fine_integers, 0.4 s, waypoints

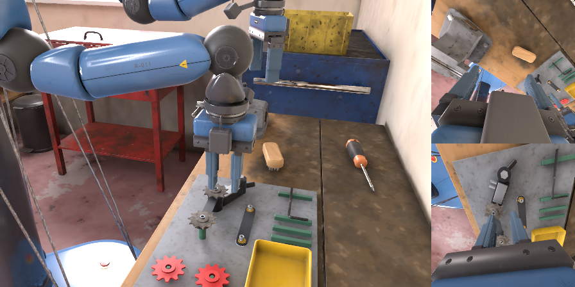R 493 -231 876, 1 0 -100, 98 -21 1, 30. L 575 47 1002, 0 0 -100, 29 -96 0, 94. Base. Camera 491 -740 1202, -3 90 -45, 100 4 2
49267,-23064,87557,24411,19718,78,2982,57477,4681,100215,-31078,-4527,8,9400,0,0,0

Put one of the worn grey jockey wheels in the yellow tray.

47743,-21710,87451,24445,19733,57,2982,57485,4676,100218,-31080,-4527,1,9400,-3,-1,-1
